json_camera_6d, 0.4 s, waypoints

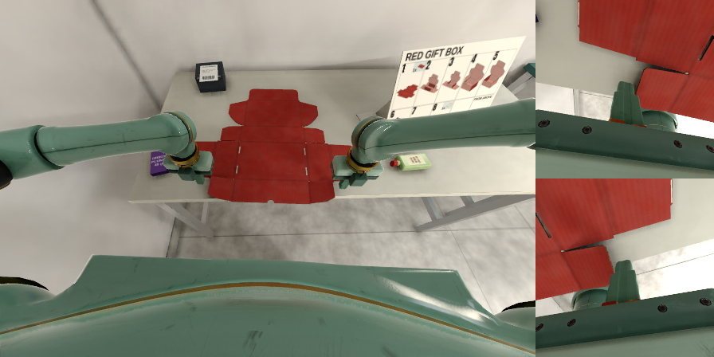R 230 18 544, 5 48 88, 100 0 -6, 0. L -208 4 551, -6 48 88, 100 6 3, 0. Base. Camera 537, 0 -48 -88
{"right": {"position": [0.230, 0.018, 0.544], "rotation": [0.033, -0.878, 0.478, 0.998, 0.005, -0.061], "gripper": 0.000}, "left": {"position": [-0.208, 0.004, 0.551], "rotation": [0.033, -0.875, 0.482, 0.998, 0.056, 0.033], "gripper": 0.000}, "base": [0.000, 0.000, 0.000]}

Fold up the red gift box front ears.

{"right": {"position": [0.231, 0.033, 0.572], "rotation": [0.034, -0.881, 0.473, 0.992, 0.089, 0.094], "gripper": 0.000}, "left": {"position": [-0.209, 0.018, 0.580], "rotation": [0.033, -0.877, 0.479, 0.991, -0.033, -0.129], "gripper": 0.000}, "base": [0.000, 0.000, -0.001]}
